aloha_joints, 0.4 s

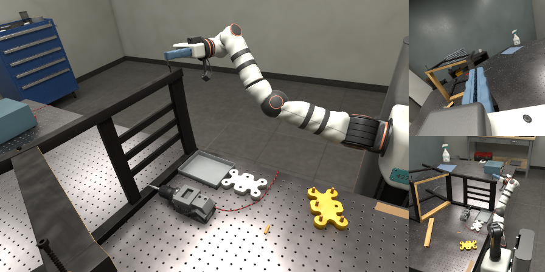R joints 129 69 50 38 -89 -33, 246 -706 377, 93 -35 11, -33 -93 -16, 3. Torso joints 509. Camera 876 -182 627, -68 -47 -56, -51 86 -10
[2.248, 1.201, 0.879, 0.661, -1.558, -0.572, 0.03, 0.509]

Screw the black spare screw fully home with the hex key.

[2.069, 1.277, 0.989, 0.790, -1.527, -0.474, 0.00, 0.509]
